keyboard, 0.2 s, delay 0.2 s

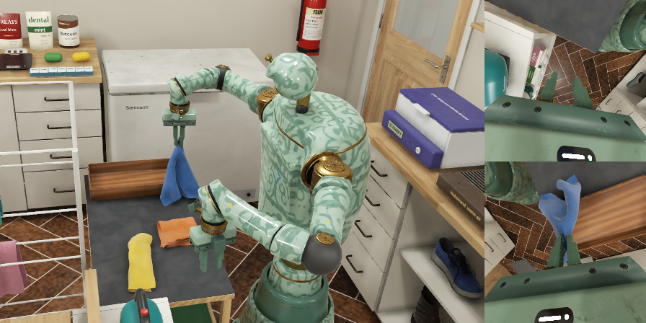R -145 939 1732, 1 100 0, -98 1 -19, 9. L 0 962 1119, 0 100 0, 90 0 44, 31. Base. Camera 1132, 4 50 87, 100 -8 0

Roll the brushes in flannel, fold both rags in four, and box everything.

R> f3 w11 q2 x3
